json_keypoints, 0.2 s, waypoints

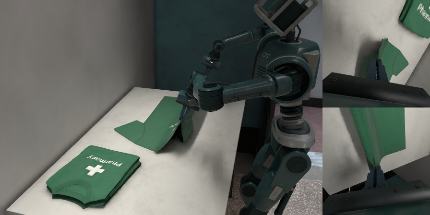R 410 -526 978, 32 -2 -95, 94 -7 32, 4. L 459 90 980, 32 -3 -95, 94 -7 32, 4. Base. Camera 256 1462 1658, 20 -89 -41, -98 -21 -1
{"right": {"points": [371.2, -522.7, 1091.7, 398.5, -524.8, 974.3, 421.5, -526.5, 982.2]}, "left": {"points": [419.9, 93.2, 1093.3, 470.0, 89.1, 983.7, 447.2, 90.8, 975.8]}, "base": [0.0, 0.0, 0.000]}

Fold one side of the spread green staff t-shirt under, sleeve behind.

{"right": {"points": [354.2, -521.3, 1076.8, 384.4, -524.3, 960.2, 404.2, -525.7, 967.2]}, "left": {"points": [404.2, 94.5, 1077.2, 453.2, 90.7, 967.3, 434.3, 92.1, 960.7]}, "base": [-0.1, -0.1, 0.000]}
